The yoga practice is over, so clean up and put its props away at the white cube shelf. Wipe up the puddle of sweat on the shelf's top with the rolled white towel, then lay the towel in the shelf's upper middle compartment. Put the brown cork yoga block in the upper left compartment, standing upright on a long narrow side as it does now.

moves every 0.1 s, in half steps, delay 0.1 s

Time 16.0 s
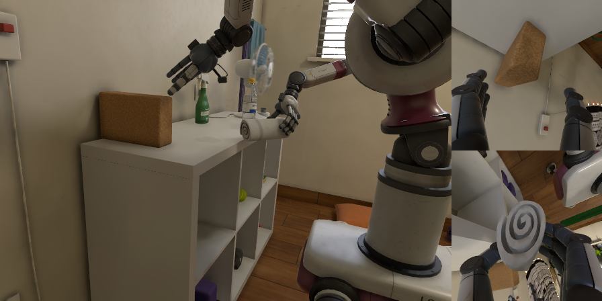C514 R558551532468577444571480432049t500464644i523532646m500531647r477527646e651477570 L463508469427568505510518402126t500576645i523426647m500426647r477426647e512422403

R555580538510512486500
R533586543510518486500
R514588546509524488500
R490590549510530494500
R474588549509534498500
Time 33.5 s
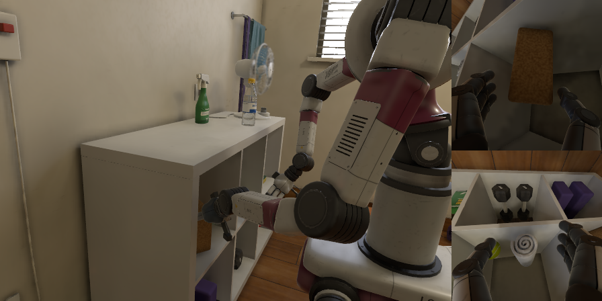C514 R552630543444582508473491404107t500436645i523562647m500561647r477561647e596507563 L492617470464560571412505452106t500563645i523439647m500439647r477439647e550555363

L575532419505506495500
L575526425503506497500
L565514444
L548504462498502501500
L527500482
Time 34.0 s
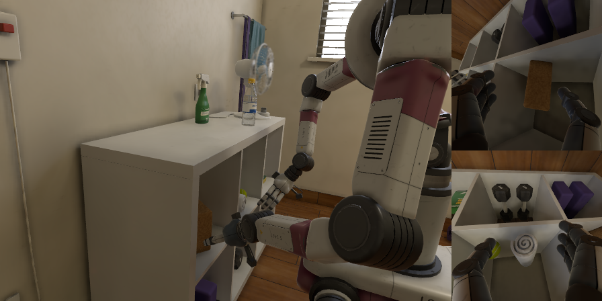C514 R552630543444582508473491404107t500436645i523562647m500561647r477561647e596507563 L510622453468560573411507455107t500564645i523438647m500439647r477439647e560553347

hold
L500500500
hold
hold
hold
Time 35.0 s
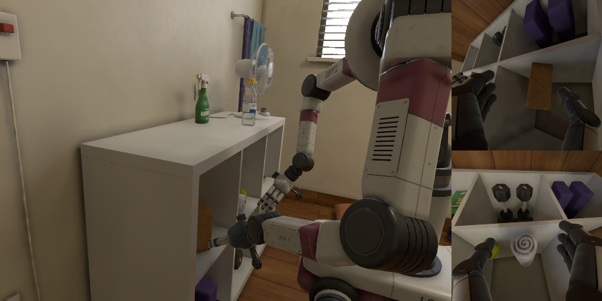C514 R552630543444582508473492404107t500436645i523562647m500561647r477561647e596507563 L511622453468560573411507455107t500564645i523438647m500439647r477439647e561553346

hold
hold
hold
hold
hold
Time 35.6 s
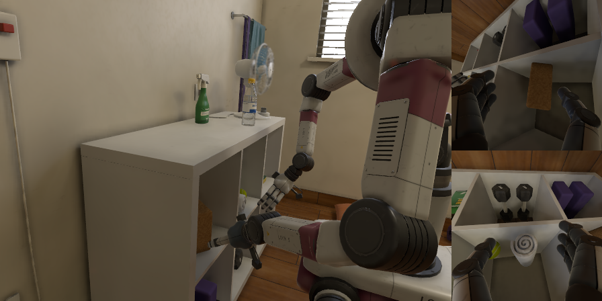C514 R552630543444582508473492404107t500436645i523562647m500561647r477561647e596507563 L511622453468560573411507455107t500564645i523438647m500439647r477439647e561553346

done
